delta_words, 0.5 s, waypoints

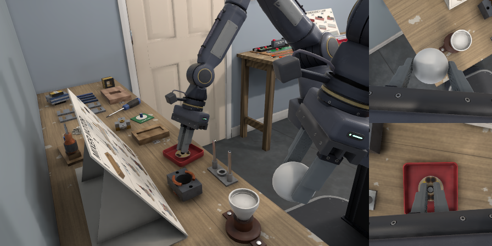R -36 419 703, -30 92 -26, -68 -1 73, 10. L 144 250 314, -35 94 4, 12 0 99, 58. Camera 449, -3 43 90, 100 7 0

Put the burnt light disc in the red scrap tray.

R down 4 tipaway 0 open 14 L right 0 tipaway 0 close 6
